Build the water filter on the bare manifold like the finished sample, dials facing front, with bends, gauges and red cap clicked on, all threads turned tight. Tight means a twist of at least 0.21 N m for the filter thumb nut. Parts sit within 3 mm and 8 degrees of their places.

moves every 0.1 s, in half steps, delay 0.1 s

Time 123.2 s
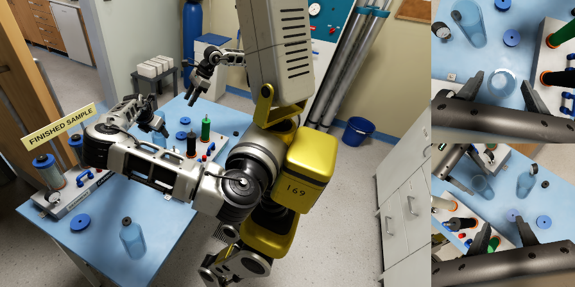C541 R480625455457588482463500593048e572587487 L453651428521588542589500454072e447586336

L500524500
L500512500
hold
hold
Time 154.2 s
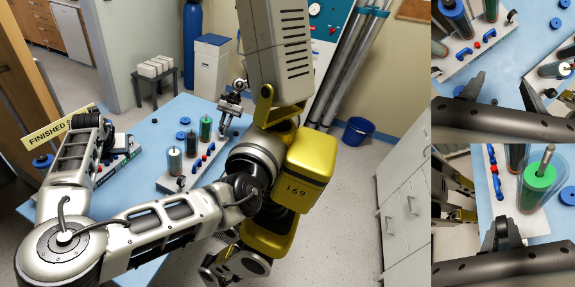C541 R520656448472579446411500546017e606596479 L433625367490588546598500520067e461574273

hold
R500500500
R500504500
R500508500
R500510500500498500500
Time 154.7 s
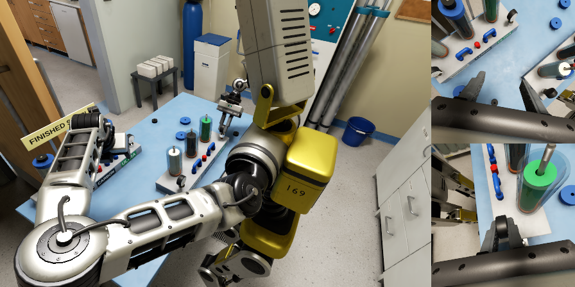C541 R520657448472579446411500546017e606596479 L433625367490588546598500520067e461574273

R500510500
R500508500
R500506500
hold
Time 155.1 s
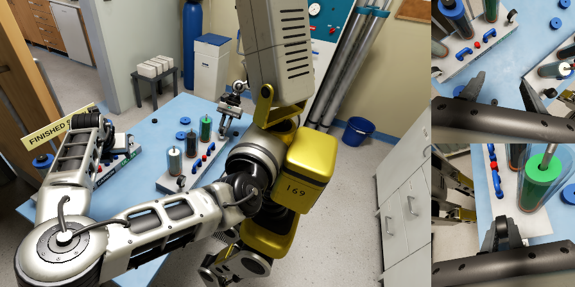C541 R520658448472579445411500545017e605596479 L433625367490588546598500520067e461574273

hold
hold
R500506500
R500512500
R500516500
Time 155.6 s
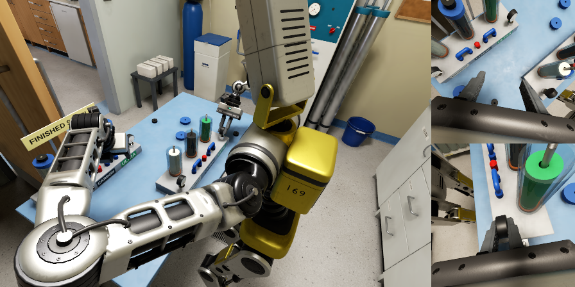C541 R520660448472579445411500545017e605597479 L433625367490588546598500520067e461574273

R500516500
R500522500
R500528500
hold
